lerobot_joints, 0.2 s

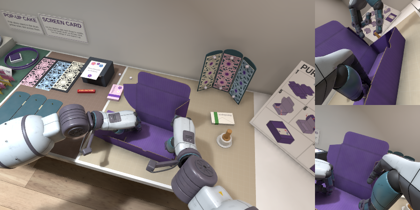R joints 27 68 -35 122 5 -33 81, 631 -282 114, 40 32 -86, 91 -4 41, 30, tips 22 23 153, 21 94 155, 9 54 93. L joints 46 22 -53 100 30 -38 -7, 672 -136 20, 38 -23 -90, -44 80 -40, 0, tips 14 -54 150, 26 -67 155, 9 -56 78. Torso joints 513. Base. Camera 236 -320 745, 62 14 -77, 26 -97 3
{"right_j1.pos": 27.2, "right_j2.pos": 67.7, "right_j3.pos": -35.4, "right_j4.pos": 122.5, "right_j5.pos": 4.7, "right_j6.pos": -32.7, "right_j7.pos": 81.3, "right_grip.pos": 25, "right_thumb_x.pos": 21.7, "right_thumb_y.pos": 23.4, "right_thumb_z.pos": 153.2, "right_index_x.pos": 21.4, "right_index_y.pos": 93.9, "right_index_z.pos": 155.1, "right_middle_x.pos": 8.9, "right_middle_y.pos": 54.2, "right_middle_z.pos": 92.6, "left_j1.pos": 46.4, "left_j2.pos": 21.7, "left_j3.pos": -53.0, "left_j4.pos": 100.0, "left_j5.pos": 29.8, "left_j6.pos": -38.2, "left_j7.pos": -6.8, "left_grip.pos": 0, "left_thumb_x.pos": 13.9, "left_thumb_y.pos": -54.1, "left_thumb_z.pos": 150.0, "left_index_x.pos": 25.5, "left_index_y.pos": -66.8, "left_index_z.pos": 155.2, "left_middle_x.pos": 8.6, "left_middle_y.pos": -55.6, "left_middle_z.pos": 78.2, "t1.pos": 513.3, "forward.pos": 0.0, "left.pos": 0.0, "turn_left.pos": 0.0}

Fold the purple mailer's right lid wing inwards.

{"right_j1.pos": 34.5, "right_j2.pos": 70.0, "right_j3.pos": -41.9, "right_j4.pos": 122.2, "right_j5.pos": 14.0, "right_j6.pos": -32.9, "right_j7.pos": 71.8, "right_grip.pos": 17, "right_thumb_x.pos": 21.7, "right_thumb_y.pos": 32.4, "right_thumb_z.pos": 152.3, "right_index_x.pos": 22.4, "right_index_y.pos": 81.8, "right_index_z.pos": 153.1, "right_middle_x.pos": 8.9, "right_middle_y.pos": 54.2, "right_middle_z.pos": 90.6, "left_j1.pos": 46.7, "left_j2.pos": 21.7, "left_j3.pos": -53.6, "left_j4.pos": 98.6, "left_j5.pos": 31.0, "left_j6.pos": -37.1, "left_j7.pos": -7.6, "left_grip.pos": 0, "left_thumb_x.pos": 24.2, "left_thumb_y.pos": -74.2, "left_thumb_z.pos": 142.4, "left_index_x.pos": 29.8, "left_index_y.pos": -38.8, "left_index_z.pos": 142.7, "left_middle_x.pos": 8.6, "left_middle_y.pos": -55.6, "left_middle_z.pos": 78.1, "t1.pos": 512.4, "forward.pos": 0.0, "left.pos": 0.1, "turn_left.pos": 0.0}
